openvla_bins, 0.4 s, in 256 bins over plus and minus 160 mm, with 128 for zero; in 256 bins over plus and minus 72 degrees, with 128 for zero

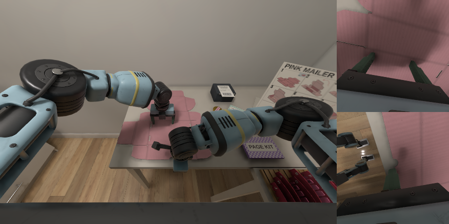R 40 212 483, 0 60 80, 0 -80 60, 0. L -29 55 627, 0 66 75, 100 -1 0, 96. Base. Head 0 48. Camera 516, 0 -67 -74

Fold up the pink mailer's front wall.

130 108 118 157 115 134 0 128 128 128 128 128 128 223 128 128 128 128 128
